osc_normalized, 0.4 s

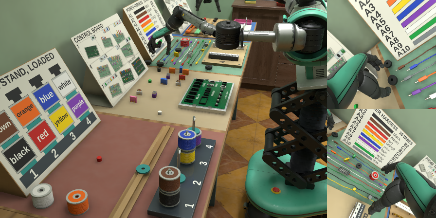R 553 -302 1027, -1 0 -100, 100 -1 -1, 96, tips 15 -12 123, 23 106 124, 6 106 125, -10 40 67, -21 39 60. L 719 20 878, 0 1 -100, -100 -1 0, 55, tips 15 -12 124, 23 -82 125, 6 -82 125, -10 -40 66, -22 -40 59. Base. Camera 210 1590 1436, 26 -84 -47, -95 -30 0

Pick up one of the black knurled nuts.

[0.110, -0.032, -0.115, 0.000, 0.001, -0.069, -0.74, 0.001, 0.067, 0.006, 0.001, -0.088, 0.007, 0.001, -0.069, 0.000, 0.000, 0.000, 0.000, 0.000, 0.000, 0.000, -0.001, -0.014, -0.140, 0.000, 0.000, 0.000, 0.06, 0.000, -0.035, 0.000, 0.000, 0.029, 0.000, 0.000, 0.029, 0.000, 0.000, 0.000, 0.000, 0.000, 0.000, 0.000, 0.000, 0.000, 0.000]
